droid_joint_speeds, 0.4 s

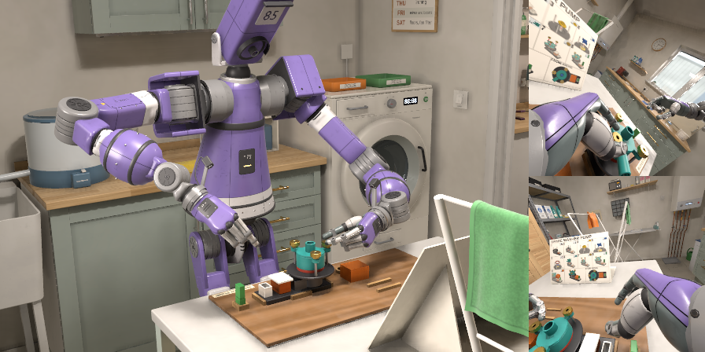R joints 108 77 -124 115 61 -14 78, 448 -223 176, 10 66 -75, 99 -14 1, 20, tips 15 23 125, 15 71 126, 7 43 74, -10 41 65. L joints 41 33 -45 80 122 -49 -4, 439 2 127, -42 -86 -28, -90 44 0, 13, tips 16 -28 124, 15 -67 125, 6 -45 62, -11 -43 56. Torso joints 535. Base. Camera 1665 -889 665, -84 49 -24, 51 86 -3

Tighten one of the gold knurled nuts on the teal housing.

[-0.70, -0.18, 0.44, 0.06, -0.03, 0.59, 0.10, 0.80, 0.000, 0.000, 0.000, 0.000, 0.000, 0.000, 0.000, 0.000, 0.000, 0.000, 0.000, 0.000, 0.27, 0.62, -0.31, 0.68, -0.59, 0.50, 0.98, 0.55, -0.003, 0.046, 0.000, 0.000, -0.048, 0.000, 0.000, 0.001, 0.021, 0.001, 0.004, 0.021, 0.000, 0.000, 0.000, 0.000]
